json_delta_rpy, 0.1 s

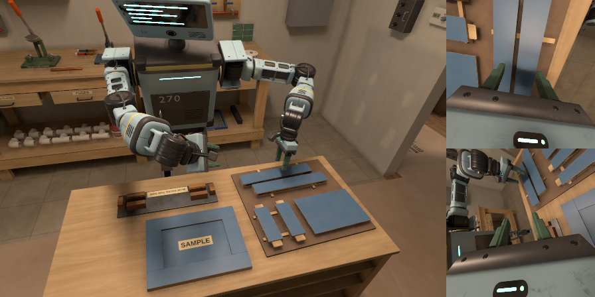R 558 65 309, -45 68 -58, 73 -9 -68, 46. L 420 389 106, 14 -13 -98, -99 3 -15, 64. Base. Camera 1208 -77 869, -76 20 -62, 22 97 3

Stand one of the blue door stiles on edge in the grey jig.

{"left": {"position": {"x": -4.7, "y": 15.9, "z": -10.2}, "rotation": {"roll": 1.8, "pitch": 1.8, "yaw": 1.8}}}
